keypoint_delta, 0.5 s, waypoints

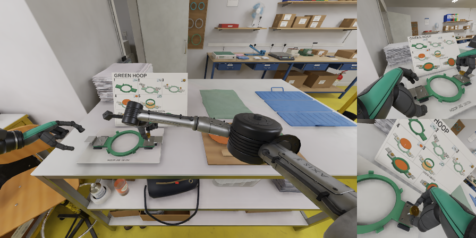R -146 424 419, 0 100 -1, 9 1 100, 12, tips 15 28 124, 15 65 125, 7 45 63, -10 43 56, -22 42 51. L -412 373 347, 57 79 22, 1 26 -97, 66, tips 15 -6 124, 24 -87 125, 6 -87 126, -10 -41 66, -21 -39 60. Base. Head 0 38. Camera 496, 0 62 78, 100 0 0

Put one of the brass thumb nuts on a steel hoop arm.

R502511498500500511498500487t501515496i503485495m500500500r500500500l500500500 L500500500500501496500499504t500500500i500499500m500500500r500500499l500500500
